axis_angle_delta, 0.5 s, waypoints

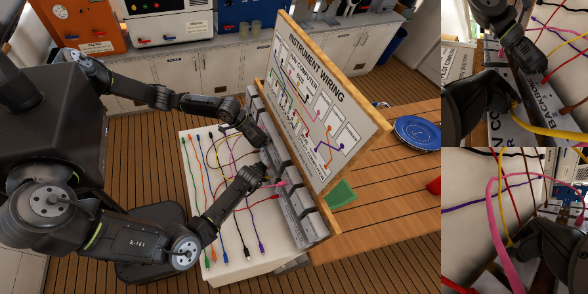R 622 -54 865, 68 -18 -71, -2 96 -26, 1, tips 14 31 104, 14 50 105, 6 38 53, -9 36 47, -18 35 43. L 623 39 976, 60 14 -79, -22 98 1, 0, tips -5 -40 99, 16 -35 101, 6 -38 53, -8 -36 47, -19 -35 43. Base. Camera 353 -406 1661, 13 56 -82, 97 -24 -1

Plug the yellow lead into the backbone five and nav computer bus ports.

right position: 1.4 -0.1 -0.1; rotation: 0.00 -0.74 -0.67 0.2; gripper: 0.0; thumb: 0.1 2.5 -1.3; index: 0.4 -2.6 -1.3; middle: 0.0 -0.1 0.1; ring: 0.0 0.0 0.0; little: 0.1 -0.1 0.0
left position: 1.5 0.1 -0.1; rotation: -0.10 -0.99 0.03 0.2; thumb: 2.0 -1.5 -0.4; index: 0.2 0.8 -0.5; middle: 0.0 0.1 0.1; ring: 0.0 0.0 0.0; little: 0.0 0.0 0.0
base: 0.1 0.0 0.0
